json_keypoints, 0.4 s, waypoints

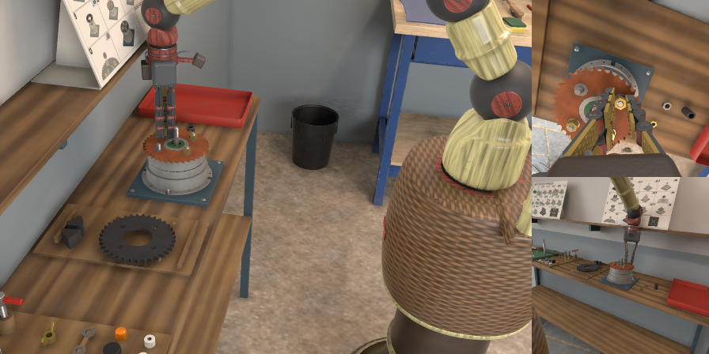R 725 -45 123, 0 0 -100, 34 -94 0, 16. Base. Camera 373 1166 800, 7 -84 -54, -99 -12 6
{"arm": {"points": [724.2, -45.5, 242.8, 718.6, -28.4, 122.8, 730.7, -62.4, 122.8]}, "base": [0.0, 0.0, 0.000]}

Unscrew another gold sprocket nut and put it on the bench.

{"arm": {"points": [722.5, -45.0, 242.0, 708.2, -40.1, 121.9, 738.1, -49.0, 122.1]}, "base": [-0.1, 0.0, 0.000]}
